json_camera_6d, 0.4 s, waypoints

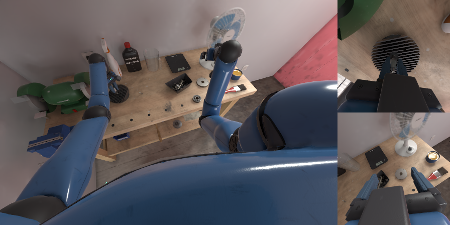R 230 -297 627, 6 -36 93, 100 7 -3, 94. L -370 -158 802, 0 48 87, 51 -76 42, 21. Camera 1585, 0 -48 -88
{"right": {"position": [0.230, -0.297, 0.627], "rotation": [0.054, -0.930, -0.363, 0.997, 0.071, -0.035], "gripper": 0.094}, "left": {"position": [-0.370, -0.158, 0.802], "rotation": [-0.863, -0.442, 0.245, 0.505, -0.755, 0.418], "gripper": 0.021}}

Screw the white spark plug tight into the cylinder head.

{"right": {"position": [0.230, -0.297, 0.628], "rotation": [0.054, -0.930, -0.363, 0.997, 0.071, -0.035], "gripper": 0.094}, "left": {"position": [-0.370, -0.158, 0.802], "rotation": [-0.922, 0.340, -0.185, -0.387, -0.806, 0.448], "gripper": 0.021}}
